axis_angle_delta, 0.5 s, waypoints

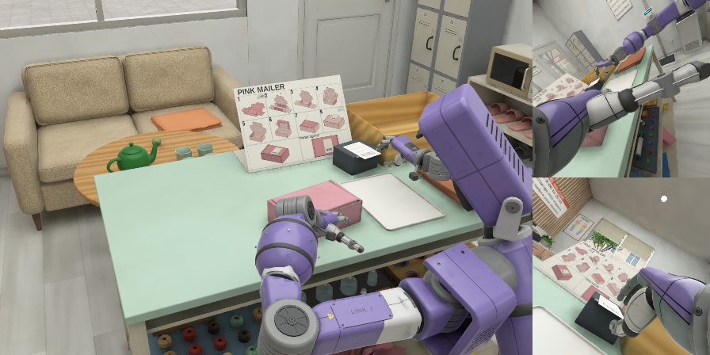R 745 -272 919, 75 2 -66, 66 1 75, 37, tips 15 21 124, 21 72 125, 4 73 125, -12 74 121. L 435 201 924, 8 -15 -99, -44 88 -17, 96, tips 122 -1 31, 26 -141 100, 4 -150 105, -17 -143 100. Base. Camera -353 847 1679, 75 -45 -48, -52 -85 -1

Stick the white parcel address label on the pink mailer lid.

right position: 1.2 0.0 -1.1; rotation: -0.16 -0.94 -0.30 1.0; gripper: 3.8; thumb: 0.0 0.0 0.0; index: 0.0 0.0 0.0; middle: 0.0 0.0 0.0; ring: 0.0 0.0 0.0
left position: 0.0 0.0 0.0; thumb: 0.0 0.0 -0.1; index: 0.0 0.1 0.1; middle: 0.0 0.0 0.0; ring: 0.0 0.0 0.0
base: 0.0 0.0 0.0
